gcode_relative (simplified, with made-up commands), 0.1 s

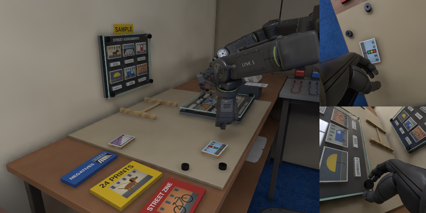R 535 -349 60, -2 -2 -100, 78 63 -3, 32, tips 13 17 104, 20 62 105, 5 62 105, -8 33 56, -18 33 50. L 429 206 100, 13 -78 -61, 15 -59 79, 14, tips 13 -26 104, 20 -52 105, 6 -53 106, -8 -34 55, -18 -33 50. Base. Camera 391 951 394, 30 -90 -32, -95 -31 -2

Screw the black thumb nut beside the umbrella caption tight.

T1 G91 G1 X0.6 Y0.6 Z-0.1 A0.2 B-0.1 C10.4 S28.4
T1 M100 (thumb) -0.2 4.8 -0.5
T1 M100 (index) -0.5 -1.4 0.0
T1 M100 (middle) 0.0 -2.7 -0.5
